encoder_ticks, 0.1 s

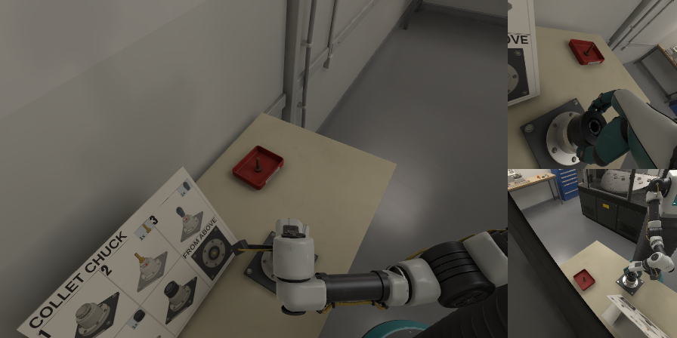R joints 40 -8 60 -44 -104 93, 547 -269 101, 0 0 -100, -12 -99 0, 58, tips 15 10 124, 24 83 125, 6 83 126, -10 43 56, -22 42 51. Torso joints 431. Base. Camera 606 73 815, 1 -65 -76, -100 3 -3
2500,1960,2728,1553,864,3104,58,15,10,124,24,83,125,6,83,126,-10,43,56,-22,42,51,431,0,0,2048

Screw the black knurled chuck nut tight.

2396,1964,2913,1581,1005,2777,67,15,5,124,24,87,125,6,88,126,-10,42,60,-22,41,54,431,0,0,2048
